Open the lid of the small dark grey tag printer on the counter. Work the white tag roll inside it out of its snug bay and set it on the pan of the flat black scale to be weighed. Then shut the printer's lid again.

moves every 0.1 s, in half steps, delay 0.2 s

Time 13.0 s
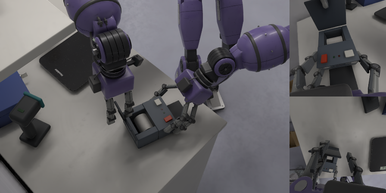C558 R474723380494600497453500588066e451652461 L511751389432564464453500588110e630690437

hold
hold
hold
Re498510500
Re498522502 Le502506500
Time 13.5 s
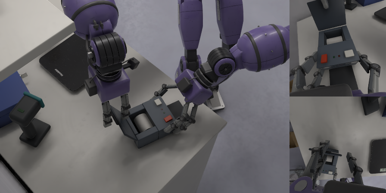C558 R472724379494600497453500588066e451653461 L511751389432564464453500588110e630691437

Re496530502 Le500504502
Re498534500
Re498538502
Re500538500
Re502542498
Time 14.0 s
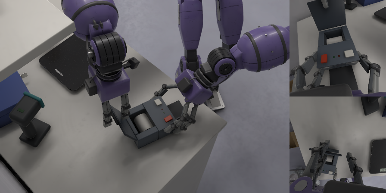C558 R473723379494600497453500588066e450658461 L511751388432564464453500588110e631691437

Re504544496
R500492500
R500478500e502506498
R502464502498500498500e498492502
R502456506498502496500
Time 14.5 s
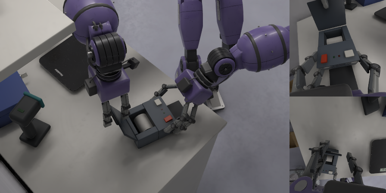C558 R472723379494600497453500588066e450668461 L511751388432564464453500588110e630691437

R502456518492502492500
R506468530486502486500e468460558
R510478536484504482500e466470570 Le500498498
R512484536484504480500e470494568
R510484534484504482500e474520564 L500492500
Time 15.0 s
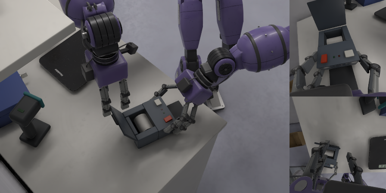C558 R473713383500600490455508589066e446661468 L511751388432564464453500589110e630691437

R510488536486502482500e476544566 L500472500
R510484538484504480500e482562562 L500448500498500498500
R508482540484504480500e486568564 L498422500492502498500
R508482540484504480500 L502416502486504494500
R510482540484504480500 L508424502480506486500
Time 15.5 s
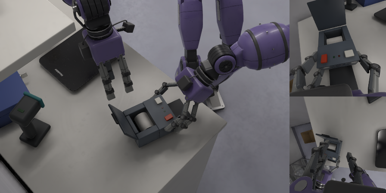C558 R476708392517595475461530587066e439669486 L512746388434566464453501588109e631687436

R510482538482504480500 L510432498476506480500
R510484538482504480500 L510442500474506478500
R510484540484504480500 L510448502472508476500
R510484540484502480500e514554556 L512452502472508476500
R510484540484502482500e514544560 L512452500472506478500
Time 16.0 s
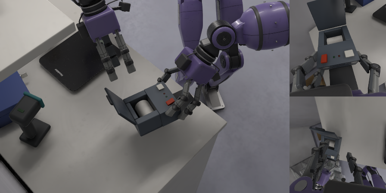C558 R478703403532585458472551581066e439688503 L513728389443569455459523588109e630672432

R510482538482504482500e518546558 L512454500474506478500
R512482536482504480500 L512454500474508476500
R512486534484504480500 L510454500474508476500
R514488528484504480500 L510454502472508478500e476428504
R516490520482504480500 L510456502472506478500e472420508
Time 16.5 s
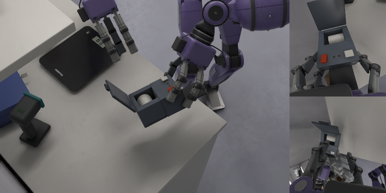C558 R481699414544570443486568572066e444702518 L517716389456569442475553581109e626657431

R518494512482502480500 L512452500472506476500e470422512
R522498502482502482500 L512454502474506476500e468420516
R524504488482504482500 L512454500474506478500e472428518
R528510478482504482500 L510456502474508476500e470430522
R532512466482504482500 L510454500472506476500e462426528
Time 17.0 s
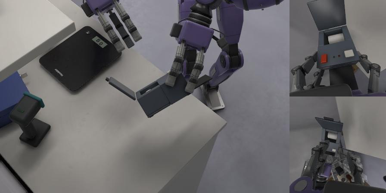C558 R486696418553550432501580560066e455716527 L519705389468561428496575566109e618636434

R536516456482504482500 L508458502472506478500e462442526
R536520452482504482500 L506464504472504478500
R536520450484504484500 L504470504472504478500
R534516454488504490500 L502474506470502478500
R528512462494502494500 L500478506470502478500
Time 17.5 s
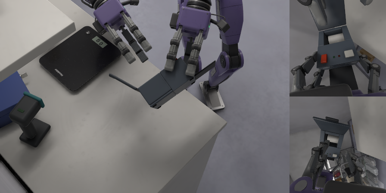C558 R493700410557530424516587547066e468732524 L521695389475549417516587547109e608620440

R520508472498502498500 L496482508470502478500
R516506480 L496486510470500480500
R512504488 L494490512470500480500
L494490510468500480500
R500500500 L494490510468500480500e454522510
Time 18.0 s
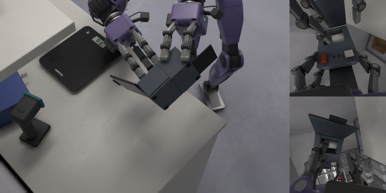C558 R501704398557520420524589540066e474737518 L521690391483528405539590519109e595616445

L492492510470500480500e468538498
L494494510472500482500e474538496
L496492508474502484500e482530496
L496492508482502490500e490528494
L498496504490500496500
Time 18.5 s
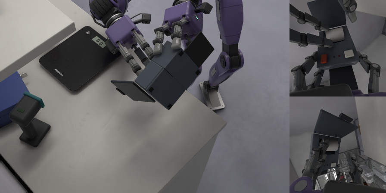C558 R502704397557521420524589540066e474738517 L519688393486504401557582495109e583623447

hold
L500498500498500502500
hold
L502498500502500506500
L504498496510500512500e506482504
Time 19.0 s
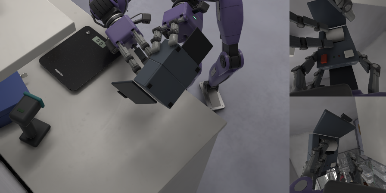C558 R502704397557521420524589540066e474737517 L519688394486496401561578488109e582626446

L506500494520500516500e510464510
L506500494524500520500e518460508
R500494500 L508502494526500522500e528466502
R498486498 L508502490526500522500
R496480496500500500503 L508504490526500522500
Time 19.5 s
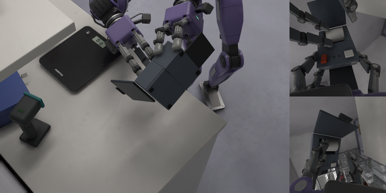C558 R502704398557520420524589540066e474738517 L520688393486509401552585500109e585620447

R494474494 L508502492526500524500
R494474494500500498504 L506502492526500524500
R496474494 L506500492526500522500
R500478492 L506500494524500520500
R504488488e498496480 L506500494520500518500
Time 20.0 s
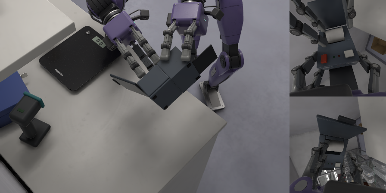C558 R501698396557520420524589540066e471735514 L522690390481533407534591525109e598616444

R508498486e502500482 L504500496512500514500
R510504486500500500500e504502484 L502496500504500508500
R510504488e504502486 L500496502
R508502490e504500488
R506502494e502500492
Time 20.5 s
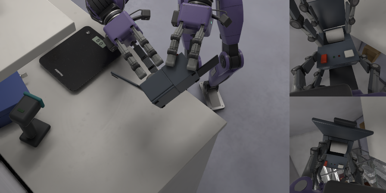C558 R502696393557520421524588540070e470735509 L523691389477545414523589540109e608617441

R504500498e500500496
Re500500498
hold
R500500502500500500481
hold
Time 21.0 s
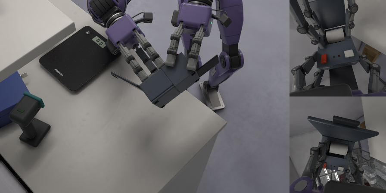C558 R503697391557520420524588540070e471735507 L523691389477545414523589540109e608617441

hold
hold
hold
hold
hold
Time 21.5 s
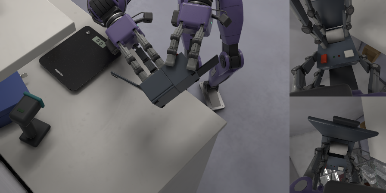C558 R503697391557520420524588540055e471735508 L523691389477545414523589540109e608617441

hold
R490496516
R478490532
R470488544
R464488550502498502500 L500498502500500504500
R458490554506498506500 L498510502508498510500
R452492556510496510500 L494524502516496518500
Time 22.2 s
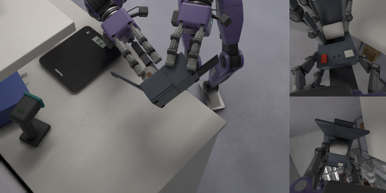C558 R500695396557520420524588540055e470734513 L523691389476545414523589540109e608617441

R450500554518494518500 L490532500520494524500
R448506550524494524500e446442524 L490536500524494526500
R450508546526494526500 L490536502524494526500
R450510544526492526500 L492536500524494528500
R450510544526492526500 L490536502524494528500
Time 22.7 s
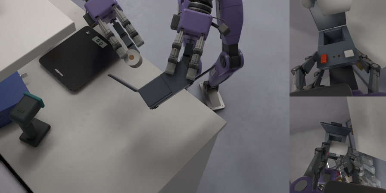C558 R486694411556538426511585552055e459723523 L521698389472554421508583555109e612623438

R450510544526494526500 L490536502524494526500
R450512544528494526500 L490534502524494526500
R450516544528494526500 L490536502526494528500
R450520544526492526500 L490536502526494528500
R450522542526492526500 L490536502524494526500
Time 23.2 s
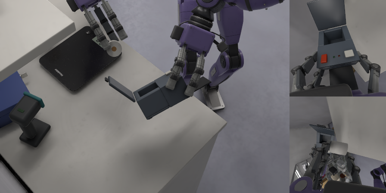C558 R473697424548567443489569571055e447706527 L518709389462564433486567573109e619635434

R448526542526494526500 L490534502522494526500
R448530542526494528500 L490534502524492528500
R450534540526494528500e482434518 L492536500524492528500
R452538540526494526500e484430520 L490536500524494526500
R452542540526494526500e488444512 L490538502524494526500
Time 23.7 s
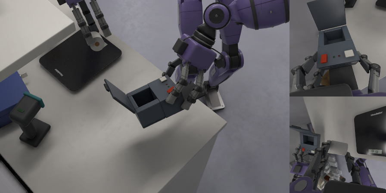C558 R459704435532588464469545584055e441691531 L515720389450569447467541585109e625650431

R450544540526494526500e492458506 L488540502524494528500
R450550538526492526500e490444508 L492550502524494526500e514570504
R454558536524492524500e492442506 L492554500522494524500e508568506
R466566528518496518500e496468502 L496566504514496516500e500568506
R476568518512498514500 L496562502506498510500e496560508
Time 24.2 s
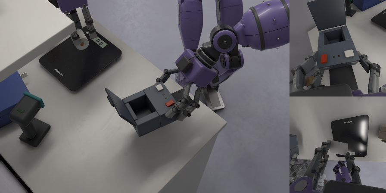C558 R447715445513598487458518589055e438675534 L512730388437567459456513589109e630665432

R488572510 L498554502e494550508
R496568504 L502544502e492540506
R500556502 L502530502e496528506
R502542502 L502518502e498522504
R502528502 L500506502e500514502
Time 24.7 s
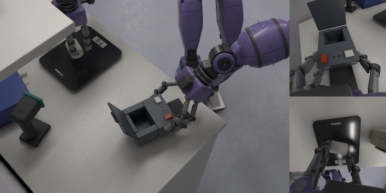C558 R439735450500600500453500589055e438673534 L511748388432564464453500588109e629679433

R500520500 Le502508502
R500510500
hold
hold
R500504500500500498519
